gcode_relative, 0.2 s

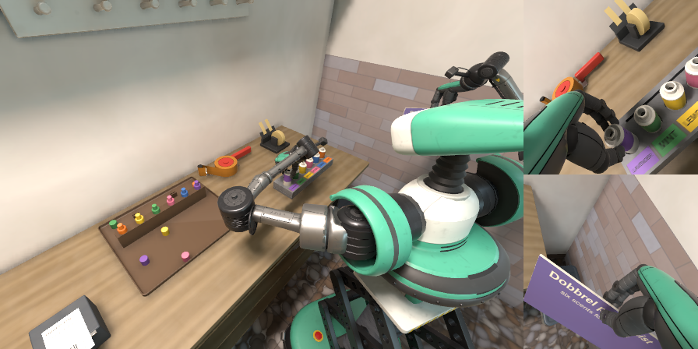R 395 -394 342, 0 0 -100, 94 -33 0, 0, tips 16 39 124, 24 53 126, 7 52 125, -10 43 56, -22 42 51. L 507 162 98, 2 -4 -100, -96 -27 -1, 26, tips 15 -25 124, 24 -67 125, 6 -65 125, -10 -43 56, -22 -42 51. Base. Camera -177 538 717, 72 -27 -63, -34 -94 2

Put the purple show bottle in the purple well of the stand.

T2 G91 G1 X0.1 Y0.7 Z-15.0 A0.0 B0.0 C0.0 S11.8
